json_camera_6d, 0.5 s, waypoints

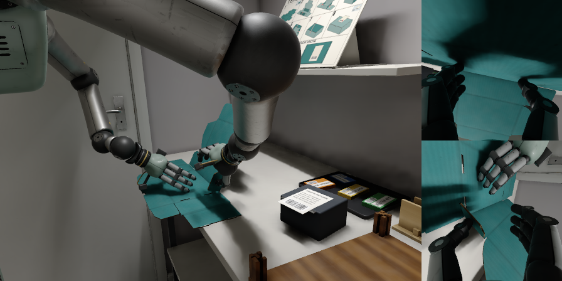R 6 90 875, -32 34 89, -41 -89 20, 70, tips 0 -45 145, 23 43 147, 0 43 147, -23 43 147. L -96 137 978, 80 49 36, -37 -8 93, 99, tips 0 59 145, 23 -57 147, 0 -58 146, -23 -58 146. Base. Camera 1186, -6 -96 -26
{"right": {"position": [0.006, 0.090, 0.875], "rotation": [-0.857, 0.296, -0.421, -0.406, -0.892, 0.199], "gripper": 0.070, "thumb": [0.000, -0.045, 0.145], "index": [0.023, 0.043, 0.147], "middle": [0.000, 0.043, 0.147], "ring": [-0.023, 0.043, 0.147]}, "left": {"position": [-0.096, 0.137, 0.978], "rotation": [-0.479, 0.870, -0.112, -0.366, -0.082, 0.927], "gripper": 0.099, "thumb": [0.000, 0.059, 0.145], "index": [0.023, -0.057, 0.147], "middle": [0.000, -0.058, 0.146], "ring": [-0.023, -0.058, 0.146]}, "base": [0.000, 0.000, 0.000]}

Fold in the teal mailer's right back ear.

{"right": {"position": [-0.012, 0.088, 0.947], "rotation": [-0.882, 0.254, -0.396, -0.368, -0.898, 0.243], "gripper": 0.069, "thumb": [0.000, -0.045, 0.144], "index": [0.023, 0.042, 0.147], "middle": [0.000, 0.042, 0.147], "ring": [-0.023, 0.042, 0.147]}, "left": {"position": [-0.097, 0.148, 0.981], "rotation": [-0.493, 0.864, -0.099, -0.372, -0.107, 0.922], "gripper": 0.096, "thumb": [0.000, 0.054, 0.145], "index": [0.023, -0.046, 0.148], "middle": [0.000, -0.058, 0.146], "ring": [-0.023, -0.058, 0.146]}, "base": [0.000, 0.001, 0.000]}
